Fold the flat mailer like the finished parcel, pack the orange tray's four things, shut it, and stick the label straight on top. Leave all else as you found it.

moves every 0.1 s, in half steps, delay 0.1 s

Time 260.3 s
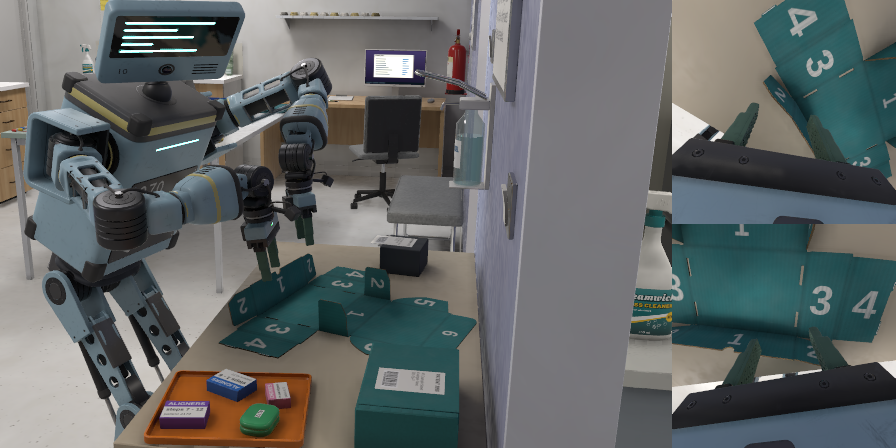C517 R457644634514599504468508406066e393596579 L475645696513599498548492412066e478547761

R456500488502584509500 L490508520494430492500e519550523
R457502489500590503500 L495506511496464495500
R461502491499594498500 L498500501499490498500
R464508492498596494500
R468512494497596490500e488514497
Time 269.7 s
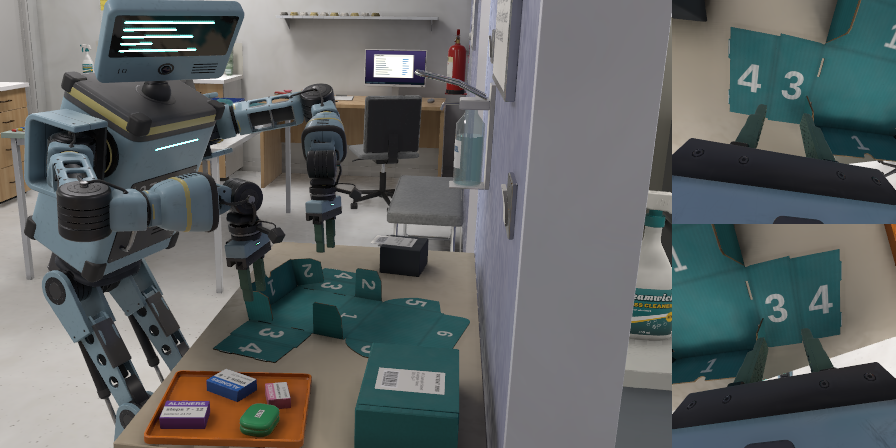C517 R453650605507600506465508407046e378592570 L494650693500600491453492412046e484568771

R483576416 L552578568502504506500
R487574442 L537574547
R494564472e497518502 L518562524
R499546488 L506544508
R500528497 L500530500
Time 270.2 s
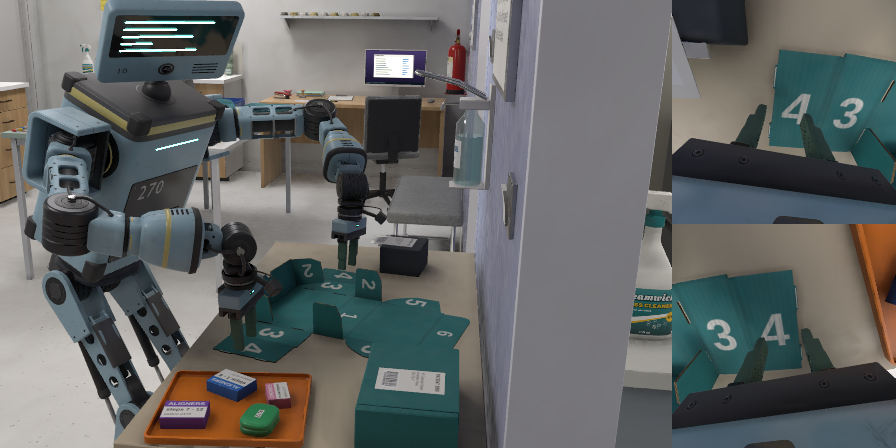C517 R450668589504600509467510406046e374598570 L504668706495600492451491413046e484579776

R498514501 L500514500
L500510500
R500508503
hold
R500508503501500502500
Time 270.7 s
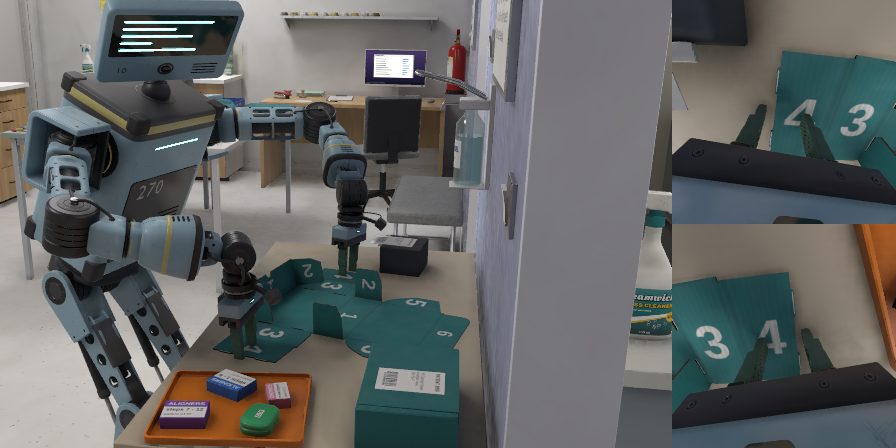C517 R450670589505600508467509406046e374599570 L504670706496600492451491413046e484580775

R501506504 L498508497
R503506508 L496506491
R505506514 L494506485e501498492
R507504517 L491504482e502498489
R507504517 L490502480e501500492
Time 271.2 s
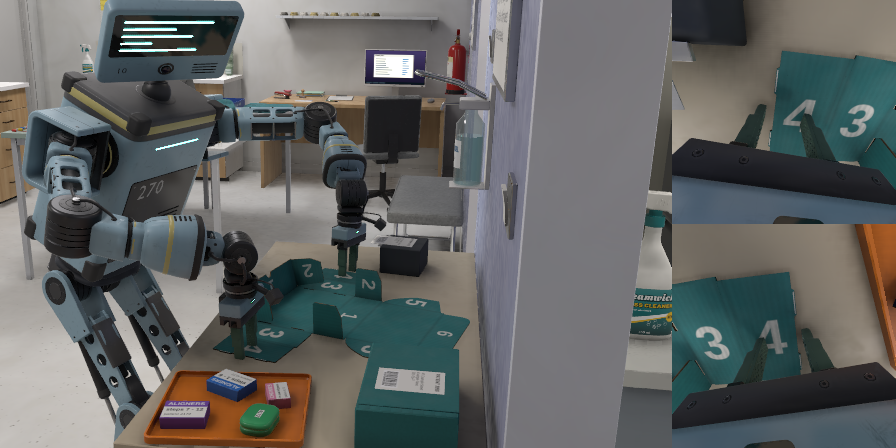C517 R451670590504600507467508406047e375599570 L504670705497600493452492413047e485579773

R508502514 L491502482e501502492
R507502512 L493502488
hold
L495502489
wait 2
R505500511504498495500 L495500489494502499500
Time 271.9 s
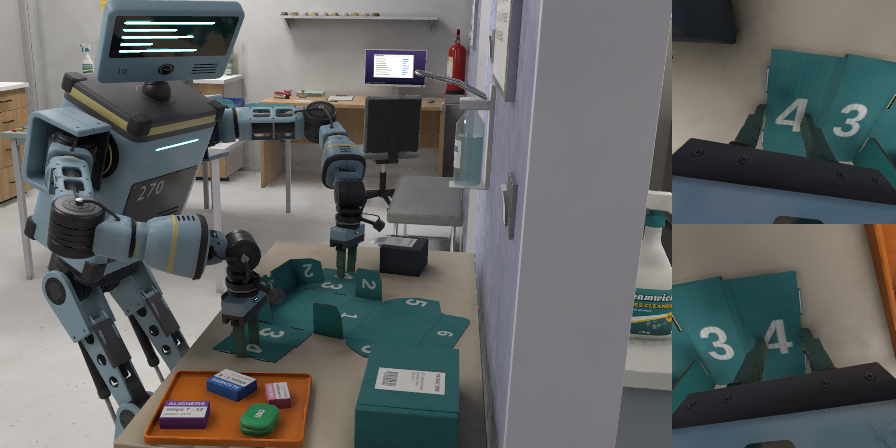C517 R451670591504600507466508406048e376599571 L503670703497600494452493413048e485579772

R505498514501498492500 L493498488492502496500
R505494514499498486500 L496494488488500491500
R507490512497500480500 L496490488485500483500
R508488514494500472500 L493486488483500477500
R506486515492500469500 L492484486479500475500
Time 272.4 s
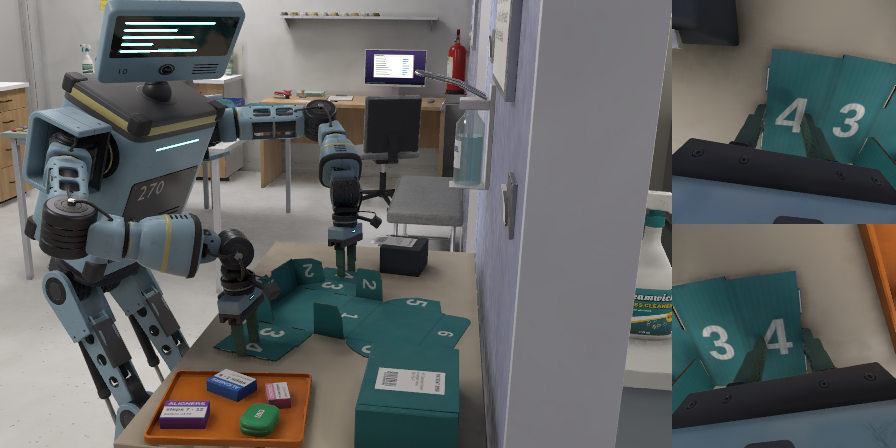C517 R452669591515599503466508406048e369599569 L503669703508599488452493413048e484577777

R507480517495504474500 L493480483482498479500e494508532
R510476520497506480500 L491476482487494485500e495510521
R512474523501508487500 L491474477490490493500
R513474525504510495500 L491472474493490498500
R513476528 L489472471496494501500
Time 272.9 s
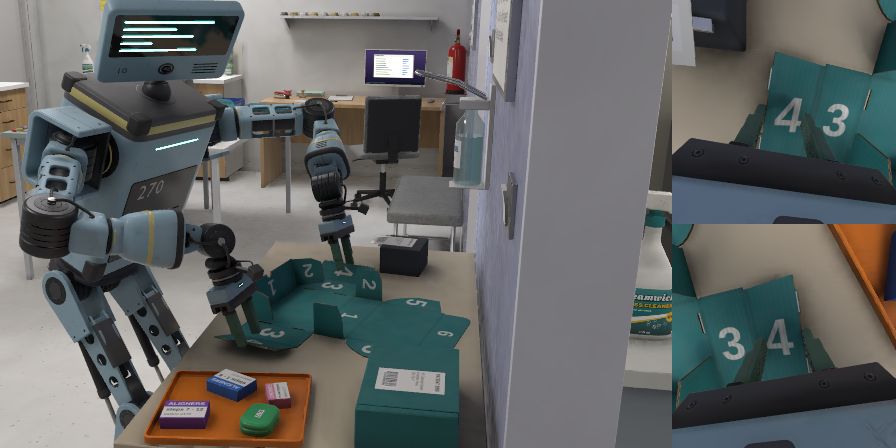C517 R453663592531595494460507409048e365597567 L503663702525595480458492410048e483576781

R514476532506500498500 L486474468
R516480535e518490501 L485478466
R517484537 L484484465
R516488535 L484488465
R514486532 L485486466
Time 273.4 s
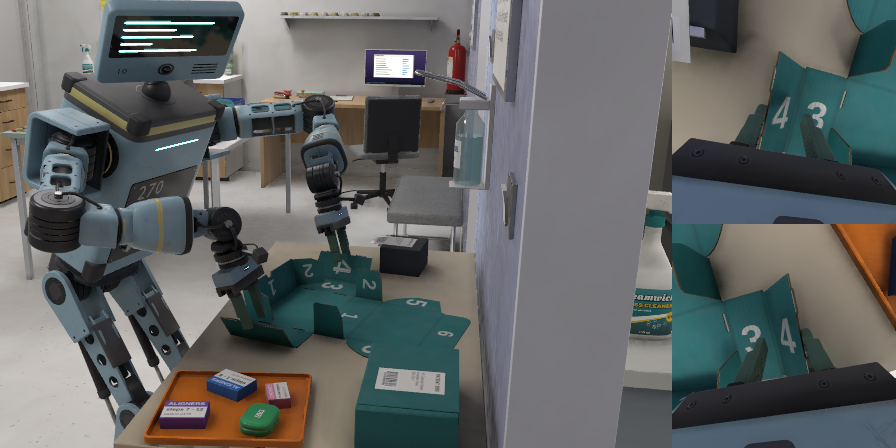C517 R456657598531595495459508409047e370595568 L500656696525595480459492409047e484574777

R514488532 L486488468e503490473
R514492532 L486490468
R514496532 L486496468
R512502531 L486502471
R510510520 L491510482
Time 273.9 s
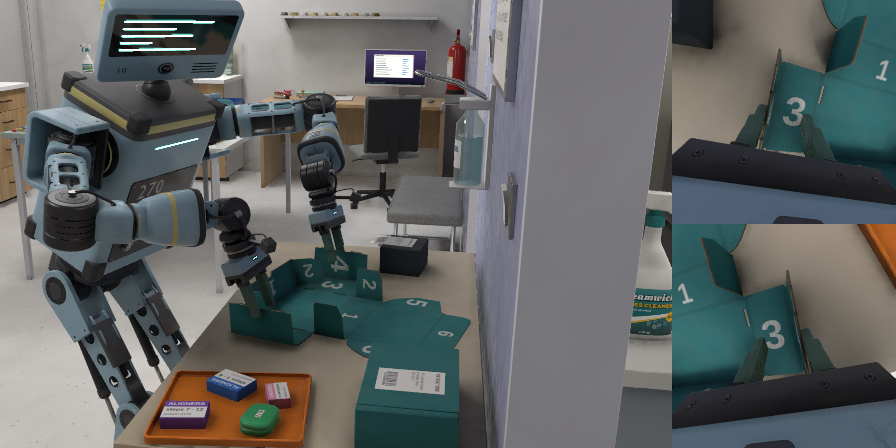C517 R459654606532595495459509409047e376596570 L496654687524595480459491409046e485573769

R504522505 L498522497
R499520498 L501520502
L500508500
R501502502
hold
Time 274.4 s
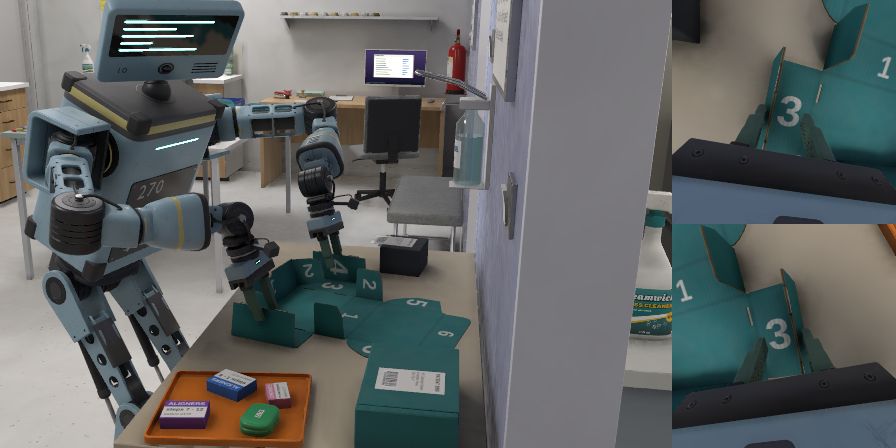C517 R460658608532595495459509409047e376597571 L496657686524595479459491409046e485575769

R501502502500500500460 L499500498498500501460
R497502492496500501460 L502502506503500500460
R491502482492500503460 L509502518509500496460
R488500474489500505472 L512500526512500493500e499484496
R487500472488500507500 L512500526514500495500
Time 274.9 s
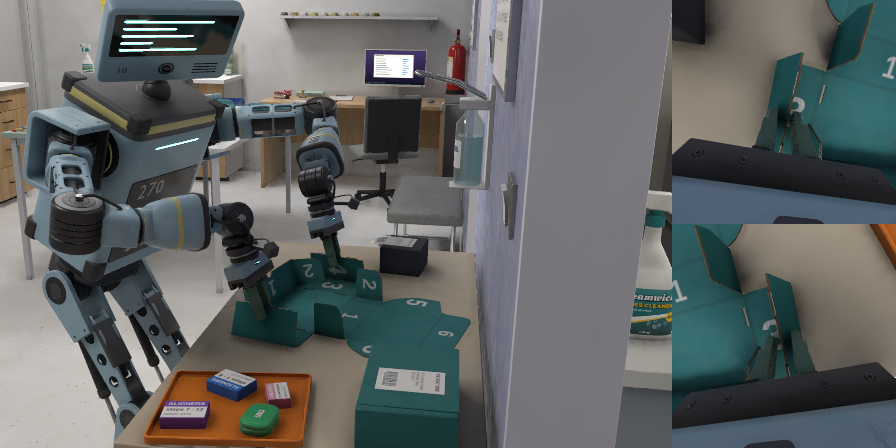C517 R458658605530595491459504409010e376597570 L497657689527595484459496409007e485573769

R495500489494500502500 L504500512506502498500
R499502496502500499500 L504502505498500501500
hold
hold
hold
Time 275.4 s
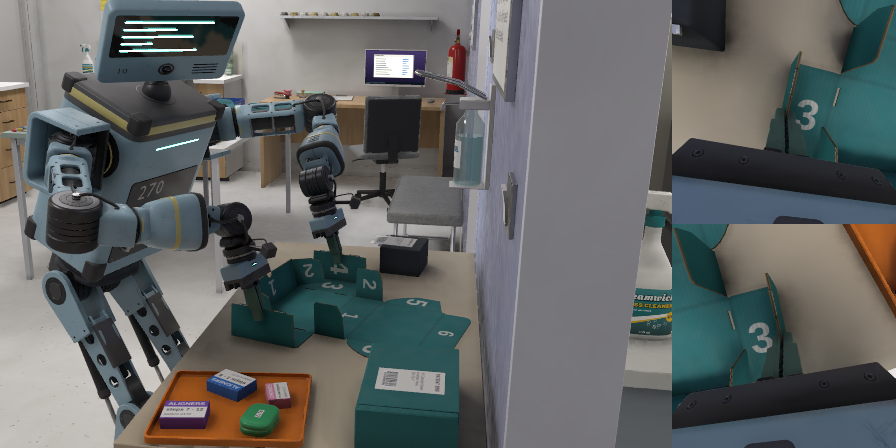C517 R457658602528595488459500409002e375597570 L498657692528595487459500409002e485573769

R500482500505500496500 L500482500494500502500
R501464502511500495500 L498462497489500505500
R504454509 L496454491491500504500
R507458517e513478501 L493458483
R513462525500500500500 L489462475502500499500
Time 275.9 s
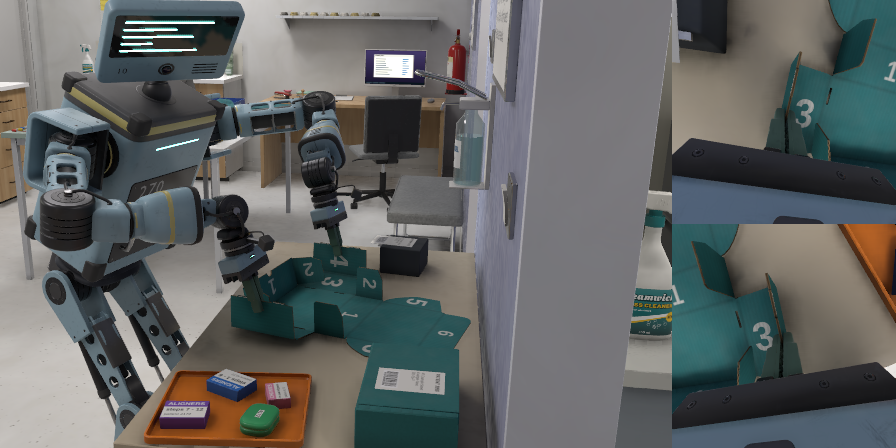C517 R457650602530595492459505409002e374593569 L498650692526595482459494409002e484569773

R514464529496500501500 L488466469506500498500
R515468534494500502500 L485468466506500498500
R516472535494500502500 L484472465506500498500e497474452
R518478539492500503500 L483478463508500497500
R520482540491500504500 L484482462509500496500
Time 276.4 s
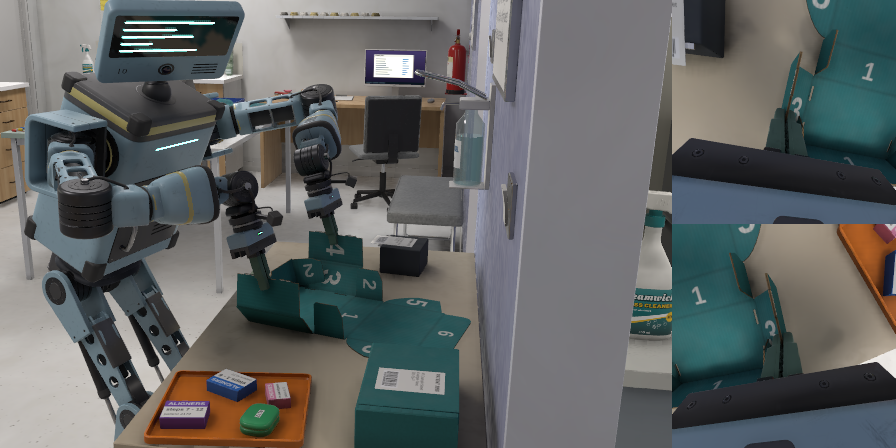C517 R460641610527595485459498409002e385589573 L495641684529595489459502409002e483563761

R520488540489500505500 L483488460511500495500
R520492540489500505500 L482492459512500493500
R520498540485500506500 L482494459515500494500
R517500537485500506500 L484498462515500494500
R513502525492500503500 L489500475509500496500
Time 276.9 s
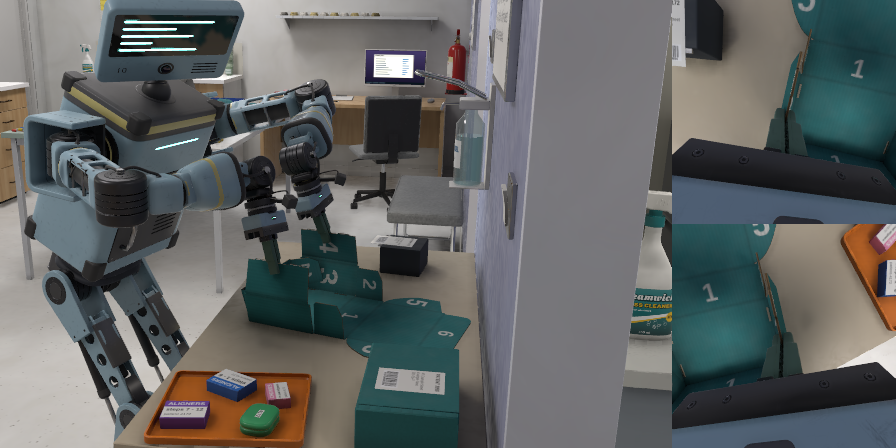C517 R465638620521593471459482411002e400587582 L490638674535594503459518410002e480560743

hold
hold
hold
R500500500500500500500
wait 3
R501502502502500499538 L500502500498500501538
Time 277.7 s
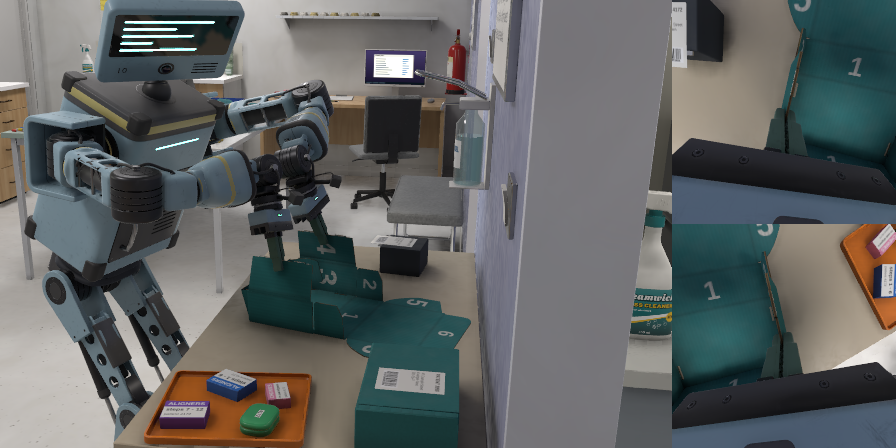C517 R466638622520593469460479411002e401586583 L489638672536593506459521411002e480560741

R500502500504500499500 L501498502497500502500
R492490489512500499500 L503488515492500509500
R483478477518502501500 L506476528486500515500
R480472473523502501500 L506474532484502519500
R483474473523500501500 L503478528486508518500
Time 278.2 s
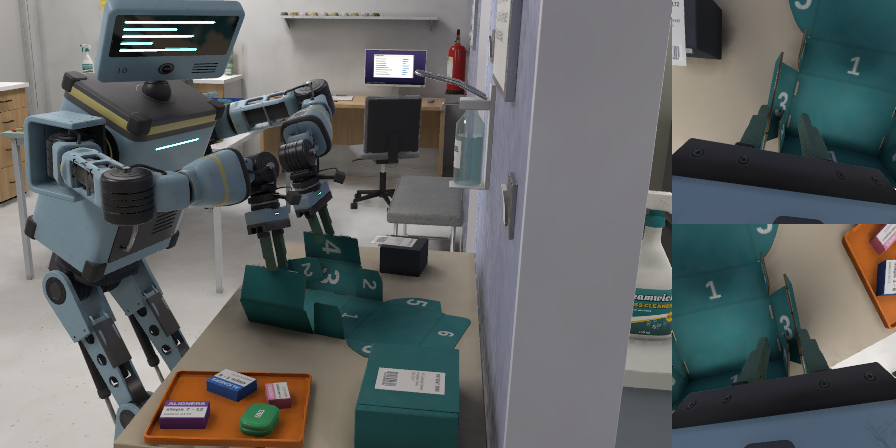C517 R463635619520596478459488409040e394586578 L490634676528596499458511410040e482560753

R509486471520500500500 L498486514489520515500
R543500471513500498500 L493494498493534510500
R579512472 L488504484495548506500
R603522471499500496500e557504537 L485510473497558502500e501512502
R613530472e565504549 L484516467497564500500e503514490
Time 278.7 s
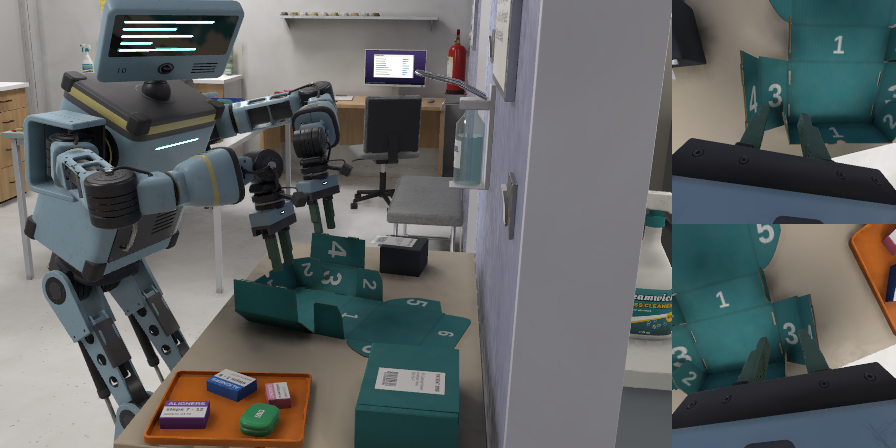C517 R474634611521597491459500409040e397587580 L488632676515598484431499427040e483563761

R610532471496500495500e567508558 L481516464497568500500e503520488
R598544475496500495500e561516559 L481514464497568500500e504522485
R585560477496500495500 L480514465497568500500e504526485
R567580480 L478516467497568500500e503526480
R550584483 L481516467496566498500e501522477
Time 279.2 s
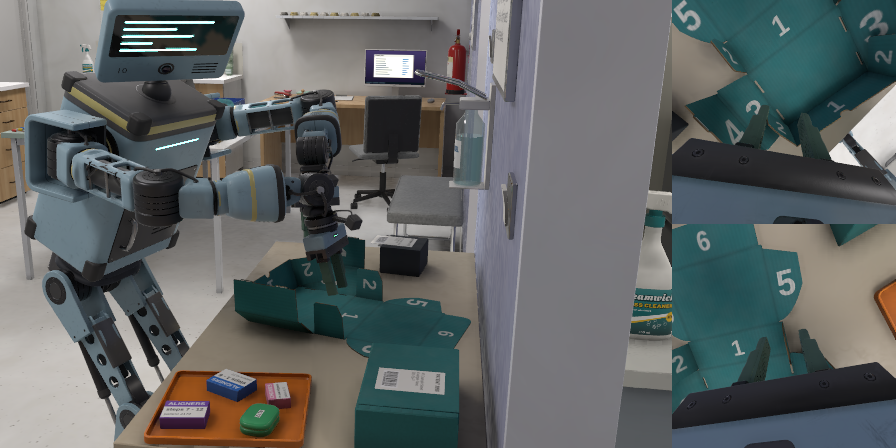C517 R502647604524596489459500409040e414593597 L483636667502597476401498483040e484570756

R525558489 L482520469497564500500e501526477
R508518497 L482526471497560500500e500530473
R500502500 L483548477497548500500e499538476
L488568484497536500500e499546478
L495596494500520500500e497556480
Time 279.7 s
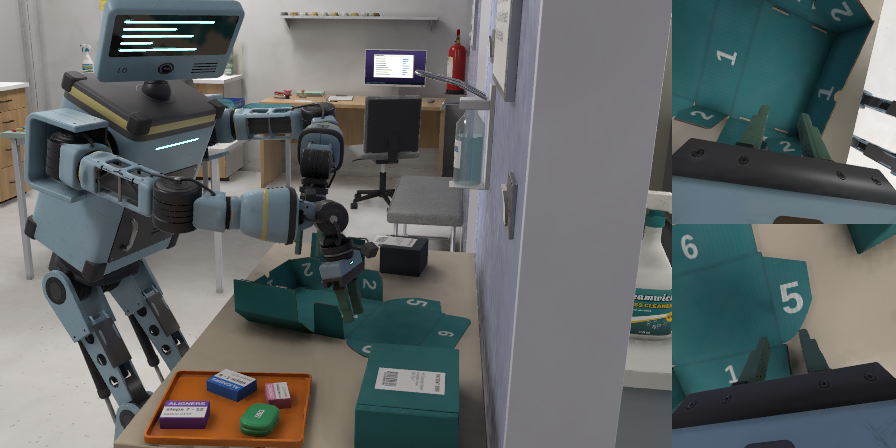C517 R506656602525596489459500409040e416596601 L478645659489596475407499536040e484579749

L499610498500506500500e497560485
L498592501e496550491
L498566501e495536494
L500542500499500498500e495522494
L498532501
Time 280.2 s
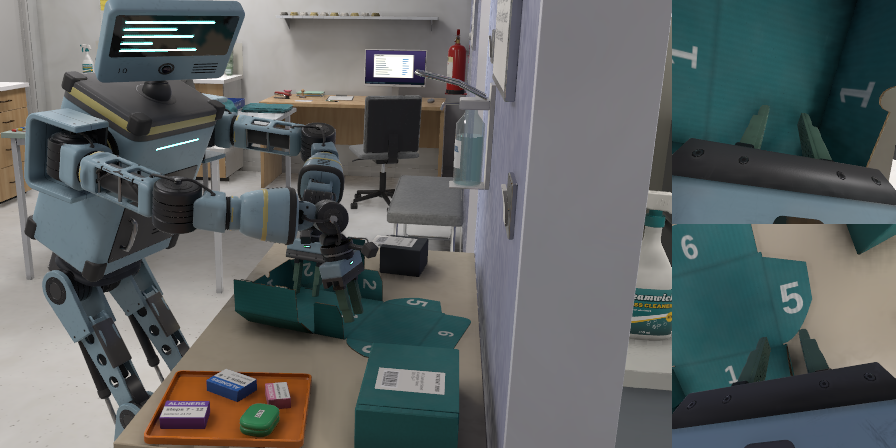C517 R506656602525596489459500409040e416596601 L478669658488596475409499541040e483591746

L498524501
hold
hold
hold
hold
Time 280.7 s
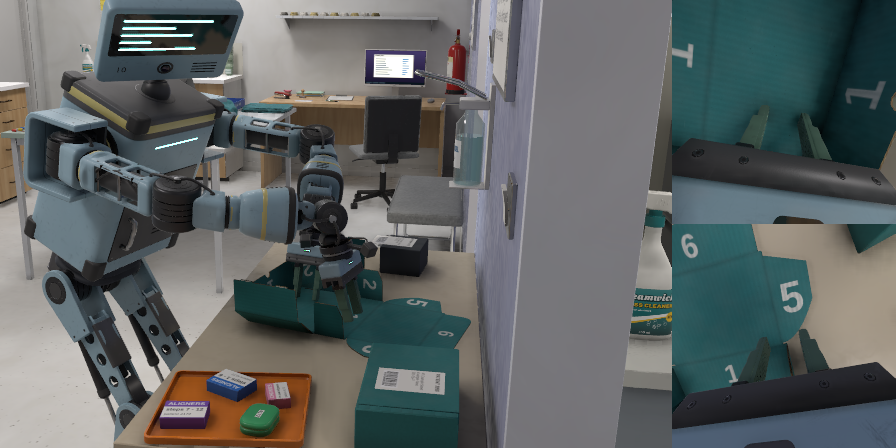C517 R506656602525596489459500409040e416596602 L478669658488596474409500541040e483591746

hold
R505502496
hold
R506502498
hold
hold
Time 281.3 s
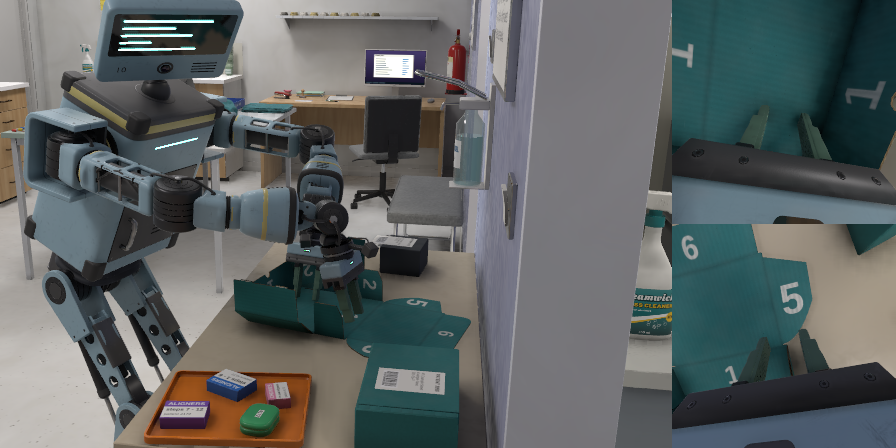C517 R507656602525596489459500409040e417596602 L478669658488596474409500541040e483591746

R502500499
R500502500500500500460
R497506500
R497510500
R496512501
R495512504
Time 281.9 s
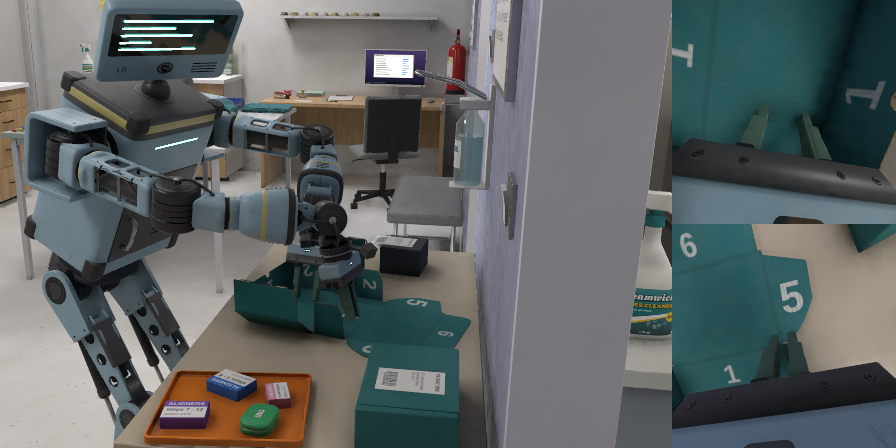C517 R506657603525596489459500409000e415597601 L478669658488596475409500541040e483591746

R495510504
R491506504
R482500506
R479492508499502498500
R480482510499500496500
